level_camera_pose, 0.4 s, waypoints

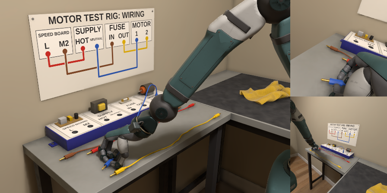R -105 463 669, -29 90 -31, -74 0 67, 4, tips 18 33 106, 18 60 107, 6 44 74. Base. Camera 459, 0 35 94, 100 0 0
R474616417471590469426500567004t500500500i500500500m500500500 B500500500

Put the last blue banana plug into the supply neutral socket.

R474617417471590469426500568000t500507497i502492496m500500497
